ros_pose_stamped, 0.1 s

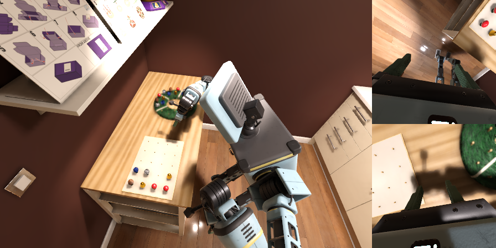R 396 -379 949, 30 -16 -94, -41 -91 3, 56. L 364 278 1104, 1 0 -100, 0 -100 0, 110. Base. Camera 499 458 1837, -14 -66 -73, -98 18 3
right_pose: {position: {x: 0.3957, y: -0.3790, z: 0.9494}, orientation: {x: 0.964, y: -0.204, z: 0.164, w: 0.049}}
right_gripper: {position: 0.0561}
left_pose: {position: {x: 0.3639, y: 0.2780, z: 1.1042}, orientation: {x: -1.000, y: 0.000, z: -0.004, w: 0.000}}
left_gripper: {position: 0.1100}
base: {forward: 0.0000, left: 0.0000, turn_left: 0.000}

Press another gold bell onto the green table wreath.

right_pose: {position: {x: 0.4199, y: -0.3293, z: 0.9501}, orientation: {x: 0.976, y: -0.132, z: 0.171, w: 0.034}}
left_pose: {position: {x: 0.3636, y: 0.2783, z: 1.1040}, orientation: {x: -1.000, y: 0.000, z: -0.004, w: 0.000}}
base: {forward: 0.0000, left: 0.0001, turn_left: 0.000}
